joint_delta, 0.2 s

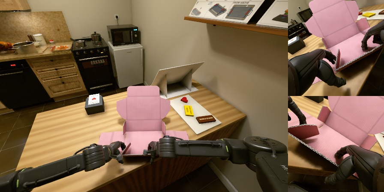R joints 55 41 -92 117 31 -67 94, 404 -58 866, -22 24 -94, 97 -2 -24, 66, tips 13 0 105, 20 79 105, 5 79 105, -8 34 55, -18 33 50. L joints 40 50 -76 125 22 -61 85, 407 83 893, -9 -33 -94, -100 5 8, 55, tips 13 -6 105, 20 -73 105, 5 -73 105, -8 -34 56, -18 -32 50. Torso joints 802. Base. Head -4 39. Camera 136 -5 1484, 78 -5 -63, -7 -100 0

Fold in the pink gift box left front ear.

R498498499489512509494506i500500500m499512500r500500500l500499499 L488481504489487499522501t500500500i500500500m501499500r500500499l500500499 B500500500
